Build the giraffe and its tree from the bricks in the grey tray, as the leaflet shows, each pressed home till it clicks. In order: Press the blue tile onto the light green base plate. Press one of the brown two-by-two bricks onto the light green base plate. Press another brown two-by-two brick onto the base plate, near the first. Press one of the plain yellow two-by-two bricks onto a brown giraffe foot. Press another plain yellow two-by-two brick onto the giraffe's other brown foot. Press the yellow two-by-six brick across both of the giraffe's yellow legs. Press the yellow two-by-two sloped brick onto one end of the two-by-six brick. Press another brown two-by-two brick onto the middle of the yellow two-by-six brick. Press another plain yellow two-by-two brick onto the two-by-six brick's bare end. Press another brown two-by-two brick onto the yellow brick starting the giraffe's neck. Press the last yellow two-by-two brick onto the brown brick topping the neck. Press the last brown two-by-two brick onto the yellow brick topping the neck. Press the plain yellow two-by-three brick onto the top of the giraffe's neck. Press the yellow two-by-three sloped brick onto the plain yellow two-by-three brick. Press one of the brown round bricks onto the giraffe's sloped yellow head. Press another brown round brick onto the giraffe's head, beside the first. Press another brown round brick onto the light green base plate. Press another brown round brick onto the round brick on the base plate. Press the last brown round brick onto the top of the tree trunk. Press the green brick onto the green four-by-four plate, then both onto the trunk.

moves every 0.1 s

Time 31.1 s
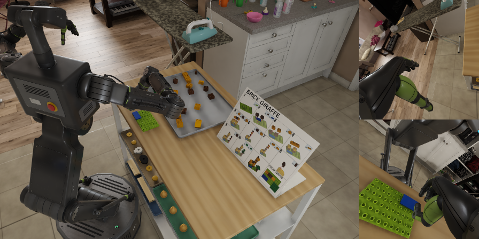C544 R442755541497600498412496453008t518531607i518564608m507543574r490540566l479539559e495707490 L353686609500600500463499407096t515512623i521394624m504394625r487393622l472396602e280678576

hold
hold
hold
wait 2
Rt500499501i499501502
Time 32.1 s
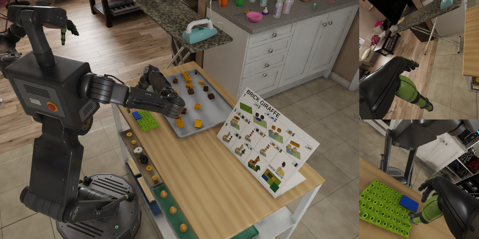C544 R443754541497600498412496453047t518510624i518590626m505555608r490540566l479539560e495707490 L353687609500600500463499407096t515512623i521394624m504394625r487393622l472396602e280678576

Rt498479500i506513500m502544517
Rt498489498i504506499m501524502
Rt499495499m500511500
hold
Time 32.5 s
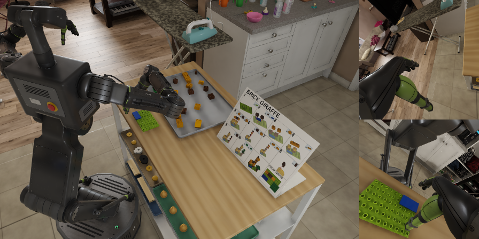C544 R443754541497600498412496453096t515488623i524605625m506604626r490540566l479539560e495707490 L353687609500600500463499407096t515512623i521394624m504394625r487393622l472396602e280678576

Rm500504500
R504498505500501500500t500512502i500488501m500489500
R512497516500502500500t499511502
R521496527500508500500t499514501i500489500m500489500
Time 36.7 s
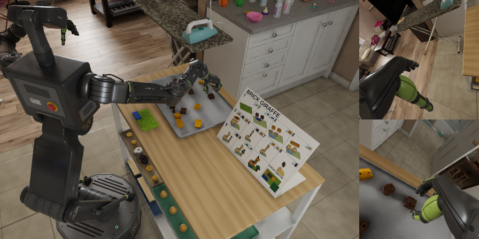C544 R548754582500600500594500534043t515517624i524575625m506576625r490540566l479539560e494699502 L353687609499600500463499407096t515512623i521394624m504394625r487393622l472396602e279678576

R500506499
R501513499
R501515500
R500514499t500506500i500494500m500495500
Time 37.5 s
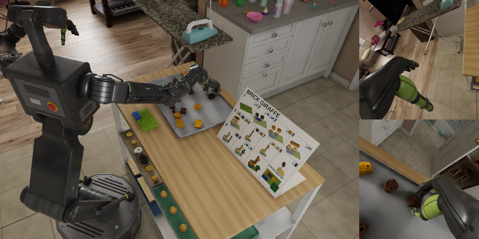C544 R549762582500600500594500534029t515524625i524568626m506569625r490540566l479539560e492702505 L353687609500600500463499407096t515512623i521394624m504394625r487393622l472396602e280678576

Rt503526491i498489496m499490496r500500497l500500497
R499498499t503531488i498485495m499486494r500500497
R498486499500499500500t503529489r500500497l500500497
R495473499500498500500t503530489i498482495m500484494r500500497
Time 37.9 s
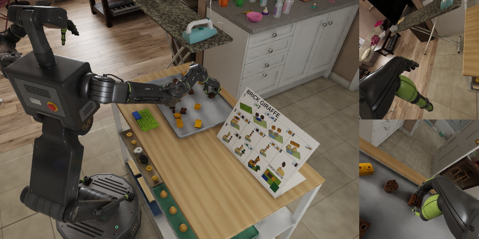C544 R548761582500600500594500535026t515528624i524568625m506568625r490540563l479539556e492701504 L353687609499600499463499407096t515512623i521394624m504394625r487393622l472396602e279678576

R478469499500492500500r500500497l501501498
R458473498500485500500r500500497l501501498
R445483497500478500500e512498468
R437491497500473501500r500501497l500500498
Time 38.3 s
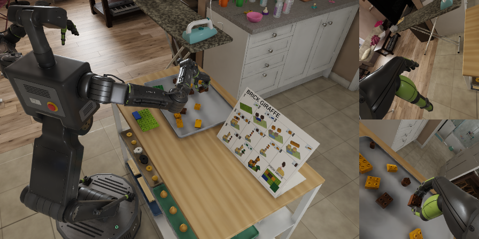C544 R532750582501600500584499554025t515527624i524567625m507568625r490540559l479540554e498700492 L353686608500600499463499407096t515512623i521394624m504394625r487393622l472396602e279678576

R435496496500470501500
R435498494500467501500
R438499490500466501500r499501498l500501499
R441499486500466501500
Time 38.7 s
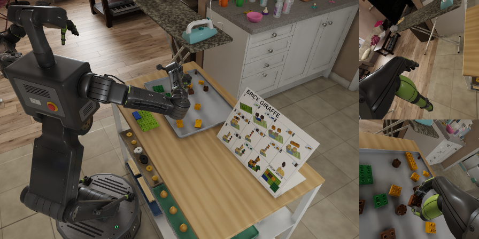C544 R501749578501600501544499590025t515527624i524567625m507568625r490541557l479541552e500699480 L353687609499600499463499407096t515512623i521394624m504394625r487393622l472396602e279678576

R443500482500466501500
R444501478500466501500t504531488r500502499l500501499
R444501473500467501500
R444502468500467501500
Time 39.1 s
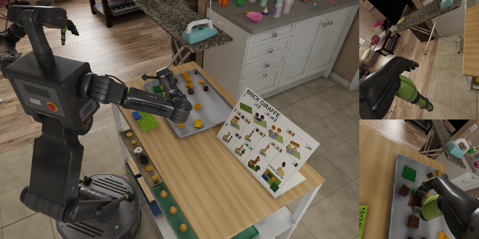C544 R480749569501600501501499600025t515527624i524567625m507568625r490543556l478542551e502696471 L353687609499600499463499407096t515512623i521394624m504394625r487393622l472396602e280678576

R444504465499468501500e504489485
R446505464499471501500
R453510468500477501500
R462515474500484501500
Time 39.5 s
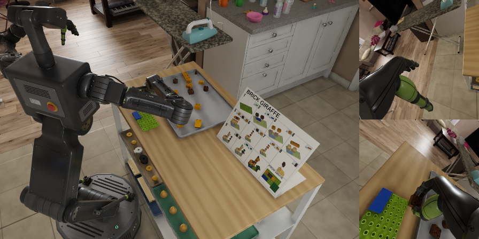C544 R457752554500600501460499592025t515527624i524567625m507568625r490543556l478542551e503693466 L353687609499600500463499407096t515512623i521394624m504394625r487393622l472396602e280678576

R476517484500491501500
R490516493500496501500
R497510497
hold
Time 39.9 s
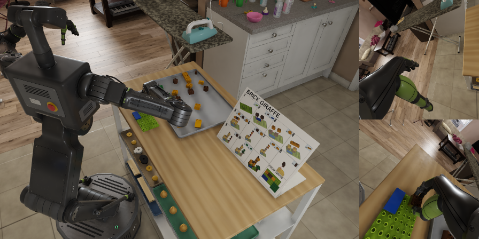C544 R451759550499600501452499588025t515527624i524567625m507568625r490543556l478542551e502696465 L353687609499600500463499407096t515512623i521394624m504394625r487393622l472396602e280678576

hold
hold
R500504500500502501500
R500507499500504501500
R500505498502504501500
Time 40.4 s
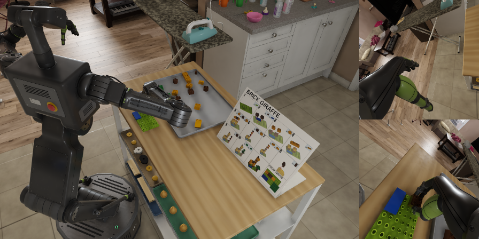C544 R451760550498600501455499589025t515527624i524567625m507568625r490543556l478542551e502697465 L353687609499600500463499407096t515512623i521394624m504394625r487393622l472396602e280678576

R501501497503502501500
R501500500500500502500
R500499502496499502500
R498499503495500498500
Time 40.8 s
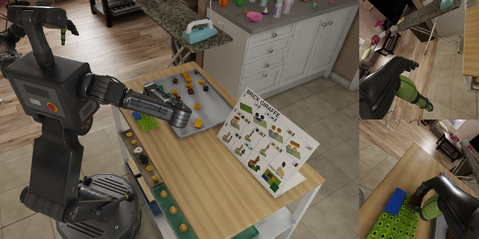C544 R451761550496600500456498590025t515527624i524567625m507568625r490543556l478542551e502697465 L353686608499600500463499407096t515512623i521394624m504394625r487393622l472396602e280678576

R495499501497501494500
R496499497502500495500
R499499494507498498500
R503500495505499504500
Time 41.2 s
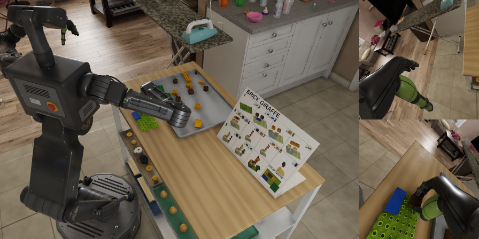C544 R450761550502600501456500590025t515527624i524567625m507568625r490543556l478542551e501698465 L353687609499600499463499407096t515512623i521394624m504394625r487393622l472396602e280678576

R505500499501502507500
R503500501498501503500
R498501502497499498500t505531488
R497502501
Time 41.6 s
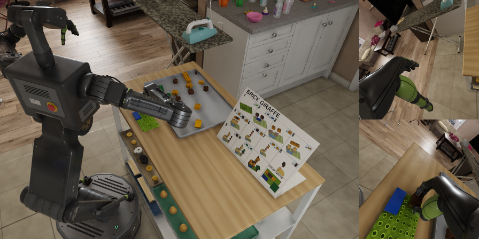C544 R451761550497600502456497590025t515527624i524567625m507568625r490543556l478542551e502697465 L353686609499600500463499407096t515512623i521394624m504394625r487393622l472396602e280678576

R498504499
R499507498
R499509498
hold
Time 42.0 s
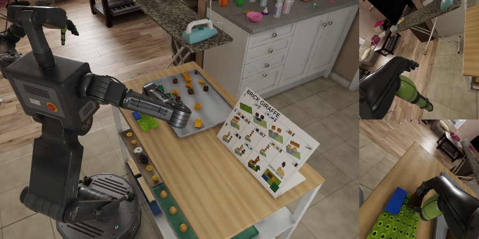C544 R451762550498600501456498590025t515527624i524567625m507567624r490543556l478542551e501698465 L353686608500600500463499407096t515512623i521394624m504394625r487393622l472396602e280678576

hold
R499504498t502516496i499492498m499493498
R499502498t500499500i500499500m500499500
R499500498t500498500i500502500m500502500
R500499498t500496500i500504500m500504500
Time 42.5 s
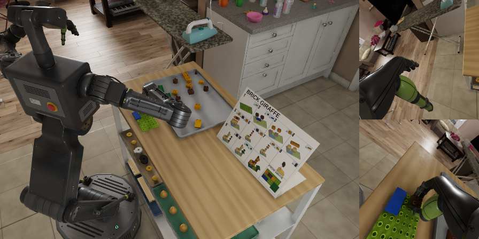C544 R450762550498600501456499590029t515524624i524568626m507568625r490543556l478542551e501698465 L353687609499600499463499407096t515512623i521394624m504394625r487393622l472396602e280678576

R500497498t500494500i500507500m500507500r500499502l500499501
R500495499m500507500r500496504l501497503
R503485500t500497500m500502500r500499505l500499504
R509475500500498499500t501500500i499500500r500499503l500499503
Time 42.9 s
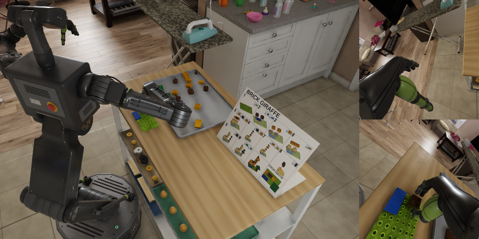C544 R451759550498600501456499590041t515519624i524574626m507576625r490540559l478540553e502696465 L353687609499600500463499407096t515512623i521394624m504394625r487393622l472396602e280678576

R526476499499491499500t500501500r500501505l500499505
R542482498499483500500t500499500i500501500m500501501
R549487499500478500500l501500504
R548491500500476500500r500500502
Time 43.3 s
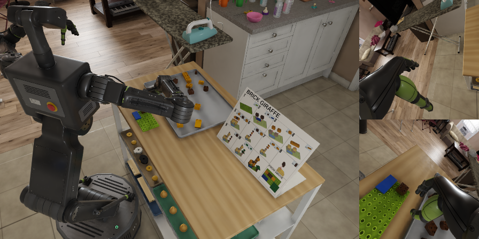C544 R467751550499600500437500578041t515518624i524575626m507575626r490541564l478539559e504687462 L353687609500600500463499407096t515512623i521394624m504394625r487393622l472396602e280678576

R547495500500474500500
R552497500500470500500r500499501
R558498499500468499500r500499501
R557501499500471499500
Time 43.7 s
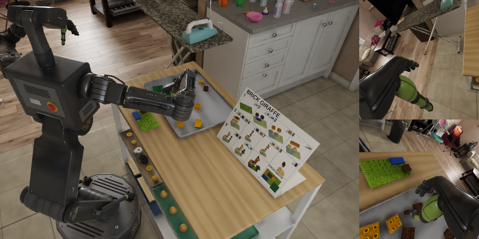C544 R491750550500600500410500544042t515518624i524575626m507575626r490541566l479539560e504691470 L353687609499600500463499407096t515512623i521394624m504394625r487393622l472396602e280678576

R550504498499477500500
R535507498499486500500
R520509499
R508506498499498498500
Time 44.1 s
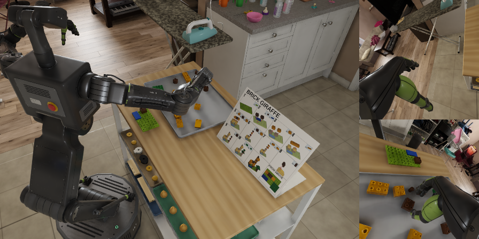C544 R508753550498600500403498523042t515518624i524575626m507575626r490540566l479539560e502694482 L353687609499600500463499407096t515512623i521394624m504394625r487393622l472396602e280678576

hold
hold
hold
R500507500
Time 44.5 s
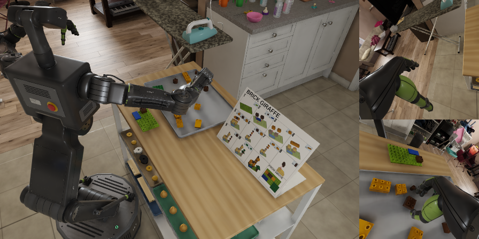C544 R508753550500600500402500522042t515518624i524575626m507575626r490540566l479539560e502694482 L353686609499600500463499407096t515512623i521394624m504394625r487393622l472396602e280678576

R499515500500499499500
R499518499
R499516498500499500500t500506500i500493500m500493500e498504505
R499511499t500512500i500487500m500487500
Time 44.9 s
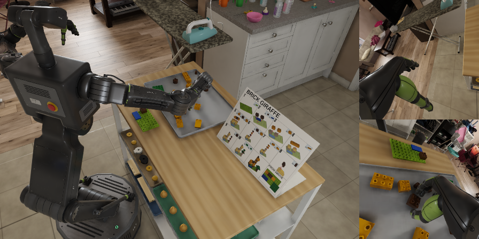C544 R508761550500600499402500521040t515519624i524574626m507574626r490540566l479539560e501697484 L353687609499600500463499407096t515512623i521394624m504394625r487393622l472396602e280678576

R500505500t500512500
R499502499t500501500
Rt501511497i499494498m499495497r500500499l500500499
Rt502524492i498489496m499490495r500500497l500500497
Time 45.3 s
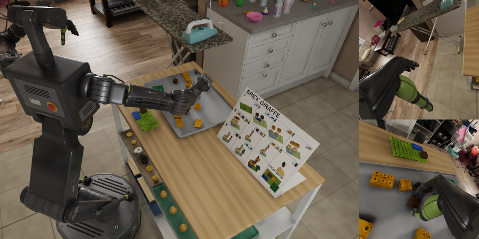C544 R508762550500600500402500521028t515523625i524565626m507566626r490540566l479539559e501697485 L353686609500600500463499407096t515512623i521394624m504394625r487393622l472396602e280678576

R500499499t503532489i497487495m499487494
R499487499t503532488i497485495m499486494r500500497l501500497
R495474498500499500500r500500497l501501498
R479468494500492500500l501501498
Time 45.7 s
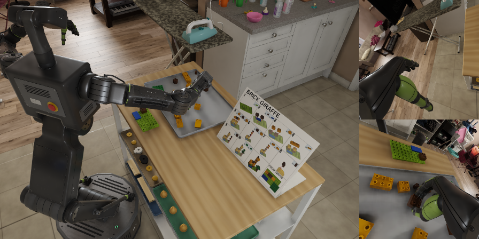C544 R507757550500600500402500520025t515526624i523566626m506566625r490540562l479540556e502695483 L353687609499600499463499407096t515512623i521394624m504394625r487393622l472396602e280678576

R460470490500485500500i499484495r500500497l500500498
R445481486500478501500
R437492484500473501500t503530489r500501497l500500498
R435500483499472501500e499502504
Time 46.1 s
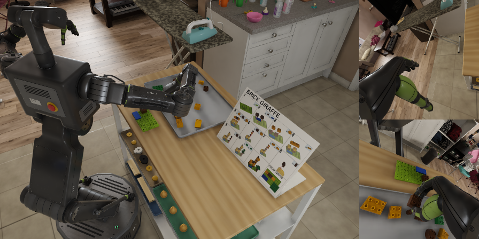C544 R486749544500600500401500489025t515525624i524566626m506566625r490540559l479540554e503693478 L353686608499600500463499407096t515512623i521394624m504394625r487393622l472396602e280678576

R436504484499473501500t503528490i497486495l500501498e497506510
R443511486500477501500m500487494r499501498
R453517487499483501500
R472519492499490501500
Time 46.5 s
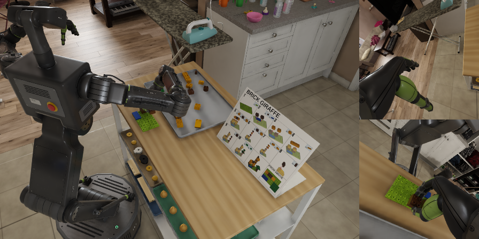C544 R461754538500600499410500456026t515525624i523566625m507566625r490542557l478541552e501697482 L353687609499600499463499407096t515512623i521394624m504394625r487393622l472396602e280678576

R489518496500496501500t503529490r500502499l500501499
R497510498
R499503499
hold
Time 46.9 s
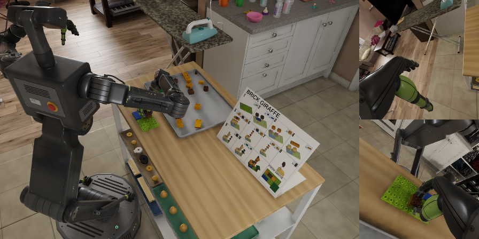C544 R458759537500600499412499453026t515525624i523566625m507566625r490543556l478542551e500700483 L353687609499600500463499407096t515512623i521394624m504394625r487393622l472396602e280678576

hold
R498502498
R497506497
R498506498
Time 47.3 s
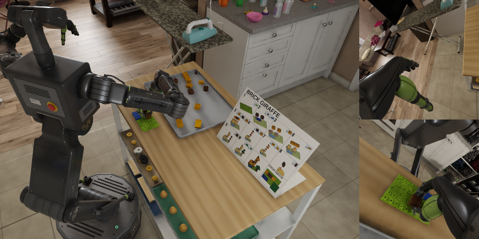C544 R457760537499600499412499453026t515525624i523566625m507566625r490543556l478542551e500701483 L353687609500600500463499407096t515512623i521394624m504394625r487393622l472396602e280678576

R500504499
R500501500498500501500
R500500501497500502500t503530489i499485495m499486494
R499500500499499498500
